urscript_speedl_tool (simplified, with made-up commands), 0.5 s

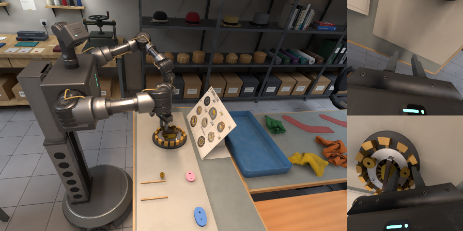R -8 829 944, 0 100 0, -65 0 76, 35. L 3 778 1169, 0 100 0, -93 0 -37, 35. Base. Camera 904, 4 61 79, 100 -7 0

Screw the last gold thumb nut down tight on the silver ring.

right: speedl(in_tool([0.036, -0.043, -0.047, 0.00, 0.00, -0.41]), a=5)
right: rq_move(173)
left: speedl(in_tool([0.000, 0.000, 0.000, 0.00, 0.00, 0.00]), a=5)
left: rq_move(173)
set_base([0.000, 0.000, 0.000])
